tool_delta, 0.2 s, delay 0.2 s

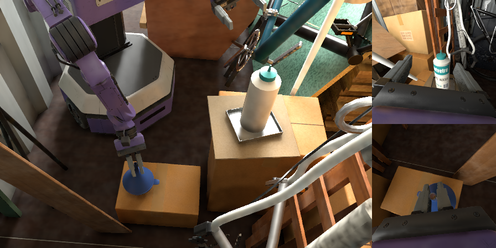R -135 1019 555, 24 74 -63, -93 0 -36, 18. L 179 546 779, 45 7 -89, -86 28 -42, 94. Camera 1289, 2 80 60, 100 -3 0

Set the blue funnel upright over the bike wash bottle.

R508500491500500500482 L500500500
